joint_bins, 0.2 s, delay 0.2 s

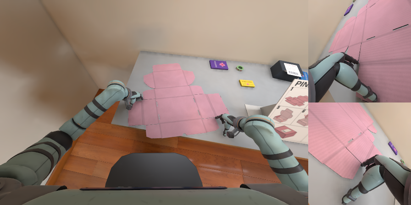R joints -15 43 4 128 59 -83 39, 327 -357 14, -12 -1 -99, 99 7 -12, 61, tips 13 -11 103, 13 89 104, 5 37 63. L joints 33 30 -34 102 63 -88 31, 468 101 15, -9 8 -99, -74 66 12, 61, tips 13 11 103, 13 -89 104, 5 -37 63. Torso joints 250. Base. Head 0 52. Camera 126 -2 582, 52 0 -85, -1 -100 0

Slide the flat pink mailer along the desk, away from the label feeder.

137 127 114 132 129 123 123 197 128 128 128 128 128 128 128 128 128 127 138 135 122 140 135 110 192 128 128 128 128 128 128 128 128 128 128 128 128 128 128 128
